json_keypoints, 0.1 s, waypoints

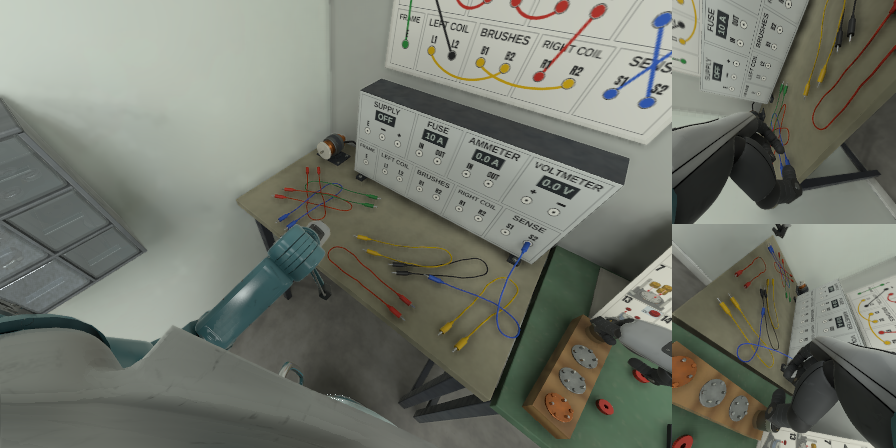R 375 -371 163, 30 -26 -92, 66 75 0, 11, tips 18 28 106, 17 66 108, 6 43 74. L 406 224 104, 8 47 -88, -99 17 0, 11, tips 17 -28 107, 17 -66 108, 6 -43 74. Base. Head 21 51. Camera 109 28 618, 59 23 -77, 36 -93 0
{"right": {"points": [339.6, -340.1, 273.2, 365.2, -382.6, 162.9, 385.7, -359.1, 163.0], "thumb": [17.9, 28.2, 106.4], "index": [17.4, 65.7, 107.8], "middle": [6.4, 43.0, 73.6]}, "left": {"points": [396.8, 167.9, 210.0, 391.0, 226.4, 104.2, 421.6, 221.1, 104.2], "thumb": [17.4, -28.4, 106.6], "index": [17.4, -65.5, 107.7], "middle": [6.2, -43.4, 74.0]}, "base": [0.0, 0.0, 0.000], "head": [0.370, 0.882]}

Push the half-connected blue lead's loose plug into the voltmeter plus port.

{"right": {"points": [339.3, -341.1, 272.9, 365.8, -382.8, 162.5, 385.5, -359.5, 162.6], "thumb": [18.4, 28.3, 106.7], "index": [17.4, 65.7, 107.1], "middle": [6.3, 43.3, 73.5]}, "left": {"points": [396.8, 166.9, 209.7, 391.2, 225.8, 104.1, 422.2, 220.2, 104.0], "thumb": [17.4, -27.7, 107.1], "index": [17.3, -65.8, 107.4], "middle": [5.9, -43.5, 74.5]}, "base": [20.3, -20.4, -0.193]}
